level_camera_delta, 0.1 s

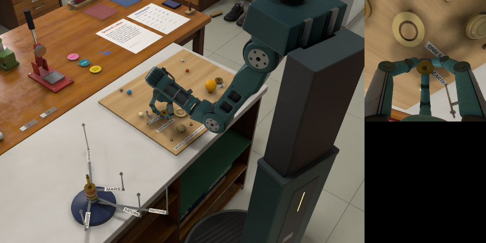R -53 1122 1237, -6 100 4, -53 1 -85, 30, tips 0 -23 152, 20 12 152, -21 12 152. Base. Camera 1167, 1 69 73, 100 -2 0

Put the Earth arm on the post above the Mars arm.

R488458493501494499485t500512494i485491492m516491492 B500500500
